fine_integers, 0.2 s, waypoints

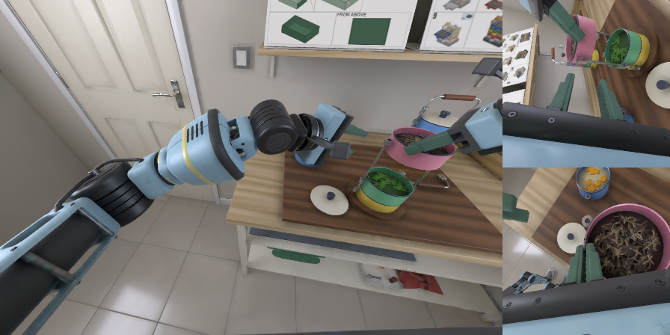R 469 -365 249, 47 32 -82, 56 -83 0, 3. L 489 -236 255, 23 -92 -31, -8 30 -95, 36. Base. Head -1 43. Camera 183 -2 467, 73 -2 -68, -3 -100 0
46949,-36481,24880,-27207,-8327,-8511,325,48861,-23648,25458,-3103,24187,-17503,3618,0,0,0,-258,7504

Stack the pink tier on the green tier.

46949,-36478,24281,-27231,-8354,-8513,0,48861,-23637,25469,-3102,24184,-17504,3618,4,-1,0,-259,7504
